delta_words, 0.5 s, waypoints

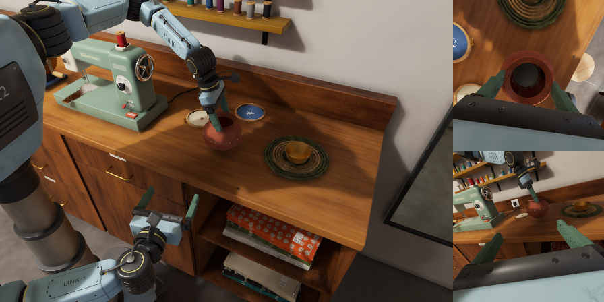R -135 599 494, 22 4 97, 98 0 -22, 110. L -12 597 823, 30 95 -7, -26 1 -97, 89. Camera 742, 0 67 74, 100 0 0

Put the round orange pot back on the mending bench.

R right 0 L right 5 down 27 away 21 tipaway 0 close 10
